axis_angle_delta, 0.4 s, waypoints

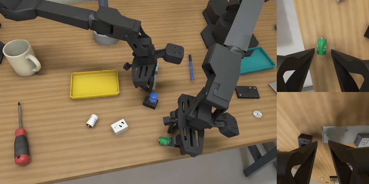R 278 124 30, 14 25 -96, -96 27 -7, 24. L 452 155 26, -5 -27 -96, -98 19 0, 36. Camera 687 23 580, -58 9 -81, 12 99 2

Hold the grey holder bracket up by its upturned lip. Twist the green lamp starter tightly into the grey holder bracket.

right position: -0.1 0.0 -1.3; rotation: 0.54 0.82 -0.19 0.3
left position: 0.1 0.0 -0.9; rotation: 0.32 -0.18 -0.93 0.5
